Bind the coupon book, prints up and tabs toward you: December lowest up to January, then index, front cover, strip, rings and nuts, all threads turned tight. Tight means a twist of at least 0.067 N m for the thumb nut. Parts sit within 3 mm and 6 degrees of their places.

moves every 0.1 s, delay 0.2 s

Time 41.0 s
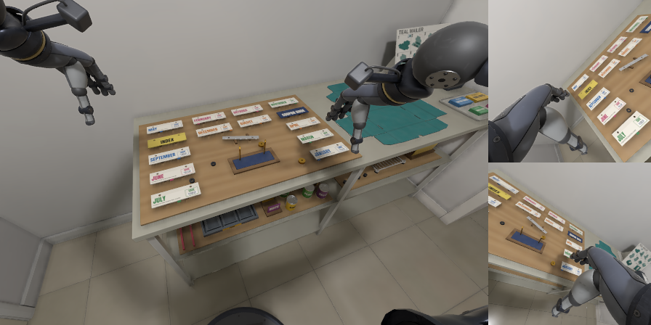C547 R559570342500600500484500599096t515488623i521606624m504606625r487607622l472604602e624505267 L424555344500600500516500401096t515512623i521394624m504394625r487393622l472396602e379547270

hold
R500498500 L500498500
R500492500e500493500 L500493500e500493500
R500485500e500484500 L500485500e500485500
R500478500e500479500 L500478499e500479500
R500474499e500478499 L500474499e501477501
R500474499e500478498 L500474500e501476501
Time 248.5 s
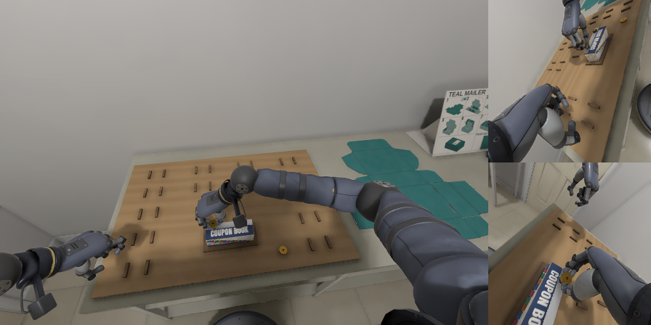C547 R478647320500600500400500507016t513529625i524561625m506561625r490543556l478542551e580598308 L415640289500600500449500414018t517476606i517430608m506456574r490459566l479461560e367551209

R500501500501550500500
R500501500501550500500
R500500500500549500500
R500500499500549500500
R500501499500550499500
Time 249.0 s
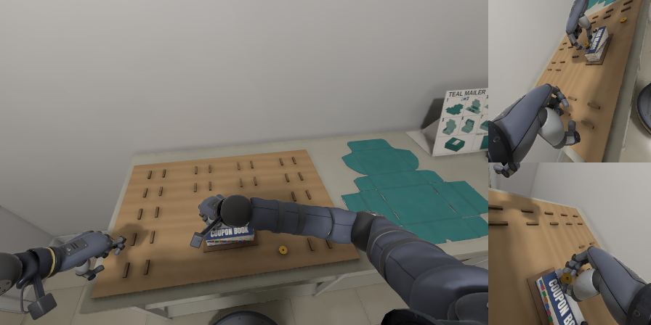C547 R478647321499600500443500582016t513529624i524560625m506561625r490543556l478542551e570614296 L415640289500600500449500414018t517476606i517430608m506456574r490459566l479461560e367551209

R500501499500550499500t505523493e449515482
R500500499500547499500
R500500499500531499500
hold
R500501499499502499500
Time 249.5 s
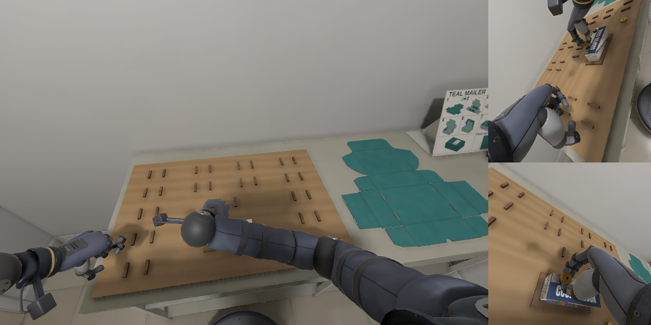C547 R478646321499600501524500597016t514529625i525561625m506561625r490543556l478542551e549621286 L415639289500600500448500414018t517476606i517430608m506456574r490459566l479461560e368551209

hold
Rt504518494i497490496m499491496
Rt501507499i499496499m500497499
R500500500t499499500i500501500m500501500
R500500500500499500500t499498500i501501500m501502500
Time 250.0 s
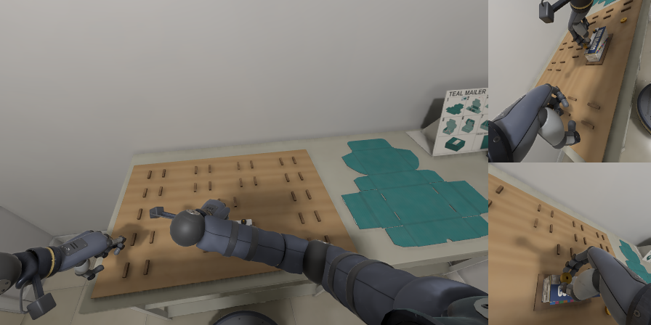C547 R478647320500600500529500596016t515529625i524561625m506561625r490543556l478542551e548621286 L415639289500600500449500414018t517476606i517430608m506456574r490459566l479461560e368551209

R500501500500498500500t500497500i500503500m500503500
R500501500500498500500t500496500i500503500m500504500
R500500500500498500500t500493499i500509500m500510500r500500503l500500502
R500501500500496500500t500495499i499507500r500498506l501498505
R500502500500491500500m500505500r500499503l501497505
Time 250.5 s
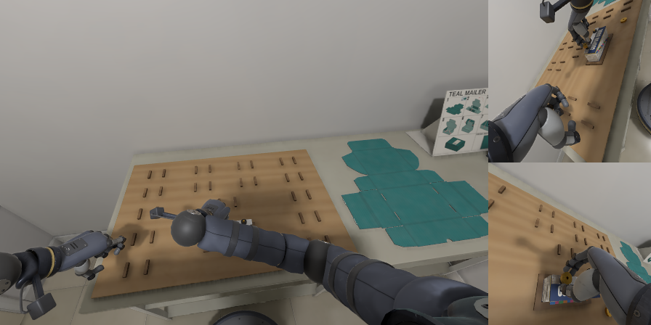C547 R478647321500600500526500596025t514525625i525565625m506565625r490543556l478542551e548621286 L415640289500600500449500414018t517476606i517430608m506456574r490459566l479461560e368551209

R501502500500474500500t501500500r500498505l501498505
R501500500500457500500r500498503l500500503e544489518
R501499500500448500500r500498503l500500502
R501500500500445500500r500500502l500500502
R501500500500445501500r500500502e547473524
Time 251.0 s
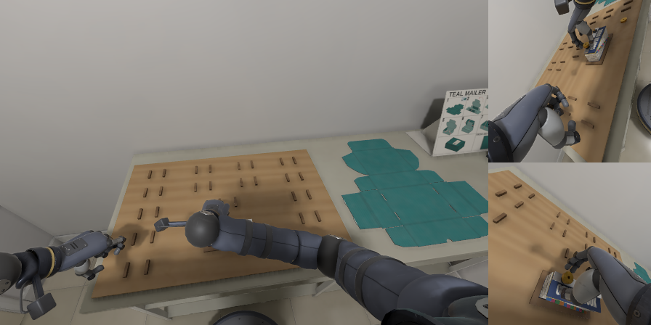C547 R478648321500600500491500600035t515521624i524571625m506572625r490541563l479539558e559619290 L415640289500600500449500414018t517476606i517430608m507456574r490459566l479461560e368551209

R500499500499445501500
R500499500499446500500
R500499501499447501500
R500499501499450501500
R500499502500453501500
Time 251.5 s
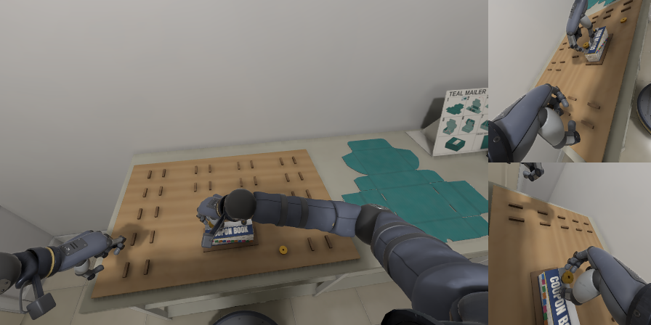C547 R478648320501600500407501538035t515522624i524571625m506572625r490540566l478539560e580601306 L415639289500600500448500414018t517476606i517430608m507456574r490459566l479461560e368551209

R500499501500453501500e486476519
R500499500499453501500
R500499501499452500500
R499500500499449500500
R499499500500446500500t500505500i500496500m500495500
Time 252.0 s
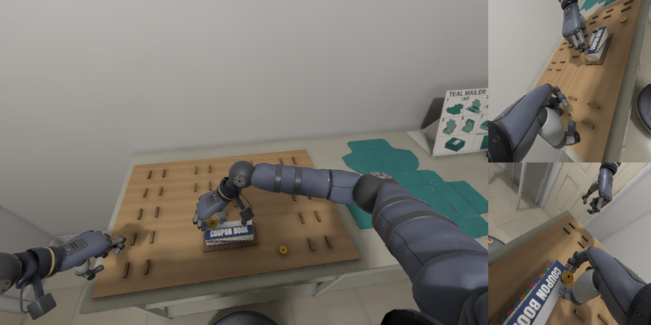C547 R478648320500600500411501454035t515522624i524571625m506572625r490540566l478539560e572590315 L415640289500600500449500414018t517476606i517430608m506456574r490459566l479461560e368551209

R499499500500445501500
R500499499500450500500i500496500m500495500e451487505
R500500499500470500500t500504500i500496500m500495500
R500500500500489499500t500504500i500496500m500495500
Ri500496500m500495500
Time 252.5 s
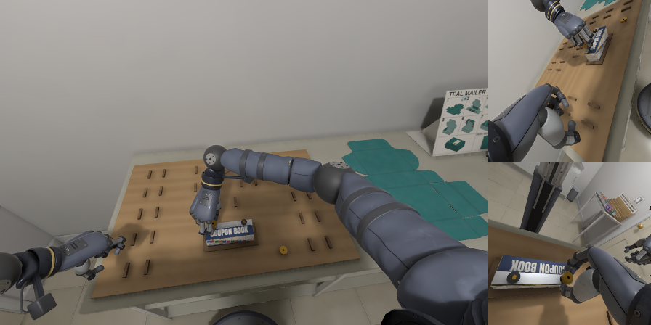C547 R478647320500600500483500401026t515526624i524567625m506567625r490540566l478539560e549586318 L415640289500600500449500414018t517476606i517430608m506456574r490459566l479461560e368551209

Rt500499500i500496500m500495500
Rt500498500i500496500m500500499
R500501500500505500500i500495500m500500499
R500501500501522500500i500495500
R501501501501540500500t500507498i500499499m500497499
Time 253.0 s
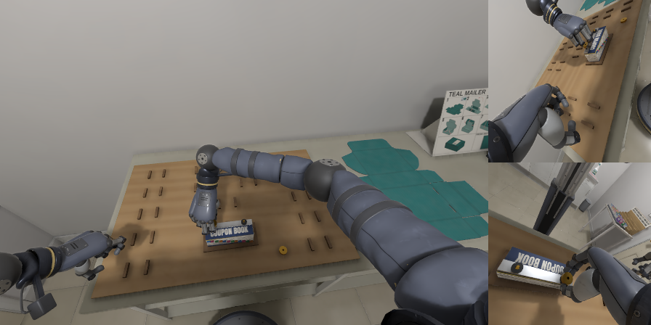C547 R478648320500600500486500401021t515526625i524562625m506563625r490540566l478539560e549586318 L415640289500600500449500414018t517476606i517430608m506456574r490459566l479461560e368551209

R502500501500549501500t501514497i499497498m500494498r500501498l501500498e549509496
R502500501500550501500t502520494i498494497m499491497r500500497
R501500500500550500500t503521494i498490497m499489496l501500497
R500500499500550500500t503521493i498489496m499488495r500500497
R499500499500549501500r500500497l501500498e530517483
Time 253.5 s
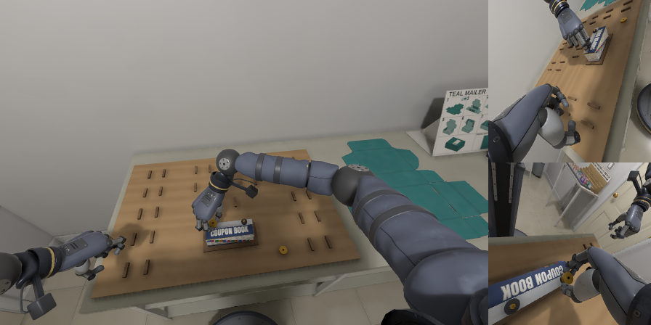C547 R478648321500600500428501430018t514529624i524561625m506563625r490540564l479539558e566589316 L415640289500600500448500414018t517476606i517430608m506456574r490459566l479461560e367551209

R500500499500548501500l500500498e521532474
R500500500500548501500r500500497l500500498
R500500501500549500500e502531474
R500500500500549500500r500501497l500501498
R499500500501550500500
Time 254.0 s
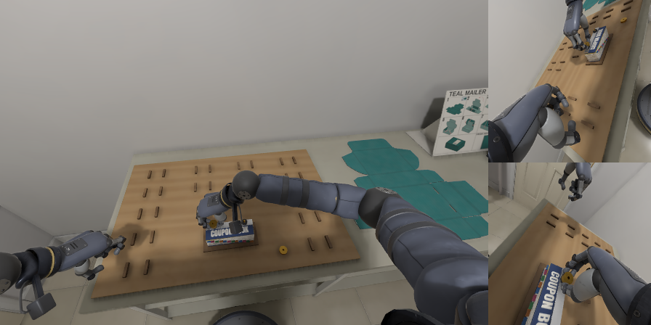C547 R478648320500600500402500521016t515530624i524560625m506561625r490540560l479540555e580603304 L415639289500600500449500414018t517476606i517430608m507456574r490459566l479461560e367551209

R500500500501551499500
R500500500500551499500r500501498l500501498
R500500500500551499500e458519485
R499500500500551499500
R500500500500551499500r499502499e450512485
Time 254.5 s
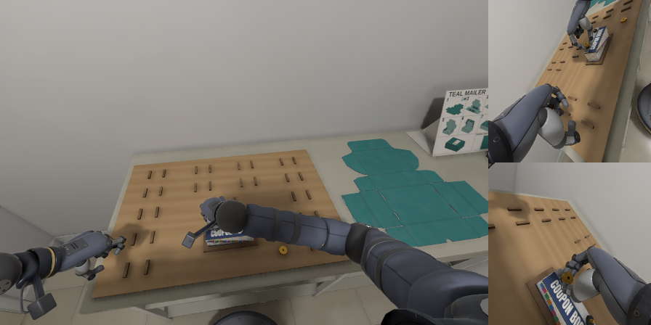C547 R478648321499600500456500590016t515530624i524560625m506561625r490541557l478541552e566618292 L415640289500600500449500414018t517476606i517430608m507456574r490459566l479461560e368551209

R500500499500548499500
R500500498500532499500
hold
Rt503518495i498491497m500490496
Rt502514496i498493498m500492497
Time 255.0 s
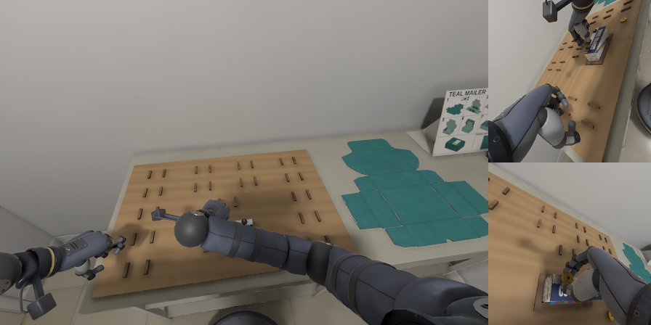C547 R478648321499600501529500596016t515530624i524560625m506561625r490543556l478541551e549622285 L415640289500600500448500414018t517476606i517430608m506456574r490459566l479461560e368551209

R500500500500500499500
hold
Rt501508498i499496498m500495498
Rt500501500i500499500m500499500
R501500500499499500500t500499500i500501500m500501500
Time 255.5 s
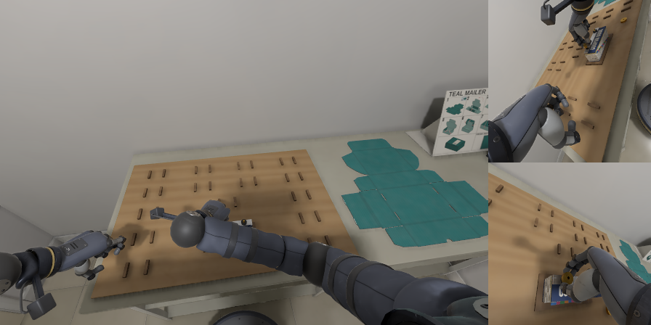C547 R478648321500600501529499596017t515529624i523561625m506562625r490543556l478541551e548622285 L415640289500600500449500414018t517476606i517430608m506456574r490459566l479461560e368551209

Rt500498500i500503500m500503500
R500500500500498500500t500497500i500504500m500504500
R500500500t500493500i500509500m500508500r500499502l500500502
R500500500500497500500t500494500r500498504
R500499500500494500500t500497500r500499503l501498505
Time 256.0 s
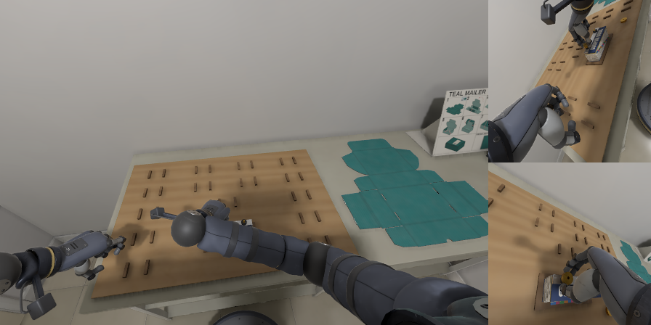C547 R478648320500600500527500596024t515526624i524565625m506566625r490543556l478541551e548622285 L415640289500600500449500414018t517476606i517430608m506456574r490459566l479461560e368551209

R500499500500483500500r500499506l500499503
R501499500500465500500m501501500l501497504e536492515
R501500500500451500500r500500504
R501500500500446501500r500500502l501499503e553481523
R501500500499445501500r500500502
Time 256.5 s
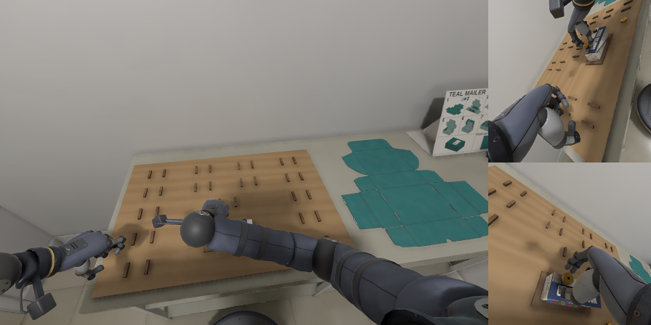C547 R478648321501600500490500600035t515521624i524571625m506572625r490541563l478539557e562619291 L415640289500600500449500414018t517476606i517430608m507456574r490459566l479461560e368551209

R501499500499445500500
R500499500500446501500l500501501
R499500500500447501500r500499501
R500500500499448501500
R500499501499451501500
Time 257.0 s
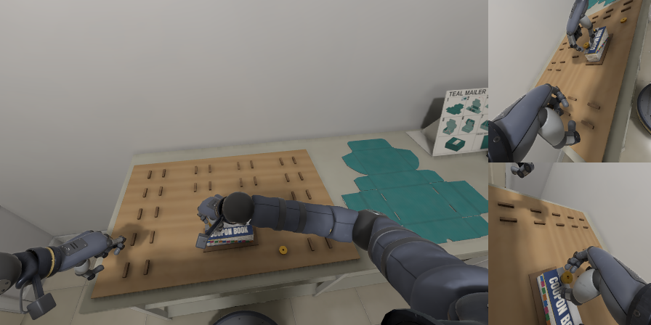C547 R478648320501600501411500546035t515521624i524572625m507572625r490541565l478539559e580604304 L415639289500600500448500414018t517476606i517430608m507456574r490459566l479461560e368551209

R500499501499454501500e491470523
R499499500499454501500
R499499501499453500500
R499500500500450500500
R500499500500447500500t500501500m500499500
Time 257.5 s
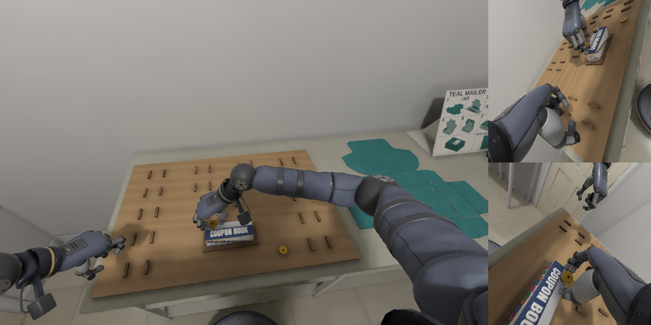C547 R478648320500600500408500462035t515521624i524572625m507572625r490540566l478539560e573591314 L415640289500600500449500414018t517476606i517430608m506456574r490459566l479461560e368551209

R500500500500446500500t500505500i500496500m500495500
R499499500500446500500
R499500499500459500500t500504500i500496500m500495500e459488504
R500500500500480500500t500504500i500495500m500495500
Rt500504500m500495500
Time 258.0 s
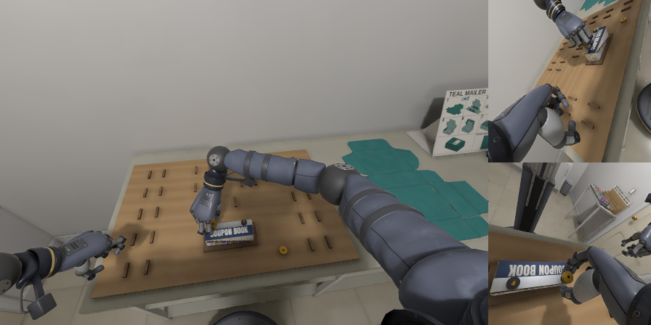C547 R478648320500600500469500405028t515525624i524569625m507568625r490540566l478539560e554588317 L415640289500600500449500414018t517476606i517430608m506456574r490459566l479461560e368551209

R502500500t500504500i500495500m500495500
Rt500499500i500495500m500499500
Rt500501500i500499500m500499500
R500501500500513499500t501511497i499497498m499495497r500501499l501500499
R500501500500532499500t502520494i499494497m499491496r500500497l501500497
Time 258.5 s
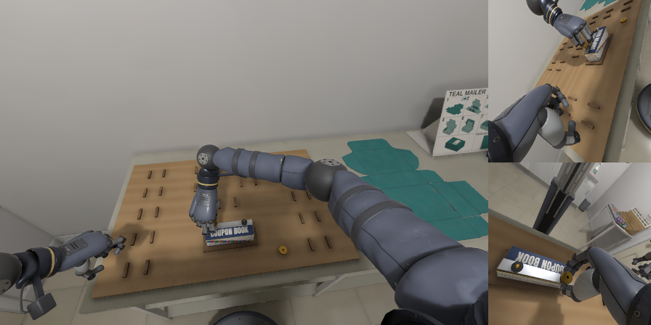C547 R478647320499600500486500401021t515527625i524563626m507563626r490540566l478539560e549586318 L414640289500600500449500414018t517476606i517430608m506456574r490459566l479461560e367551209

R501500500500546500500t502514496i499495498m499494497
R502500500500550501500t501515496i499494499m500494498r500500497e549509494
R501500500500550501500t502516495i499493498m500492497r500500497l501500498
R500500500500550501500t502518494i499491497l501500498
R500500499500550500500t502520493i498490497m500490496r500500497l500500498e534509487
